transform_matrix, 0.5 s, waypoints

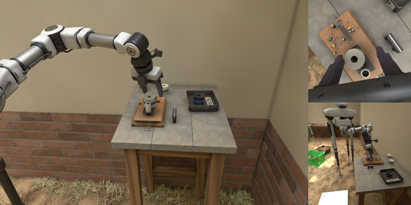R 780 109 114, 28 26 -92, 71 -71 2, 64. Camera 590 -670 496, 21 85 -47, 97 -26 -3
matrix: 0.649 0.707 0.282 0.780 0.657 -0.707 0.262 0.109 0.385 0.015 -0.923 0.114; gripper: 0.064

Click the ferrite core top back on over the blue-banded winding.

matrix: 0.401 0.903 0.154 0.840 0.851 -0.430 0.301 0.061 0.338 0.010 -0.941 0.106; gripper: 0.036
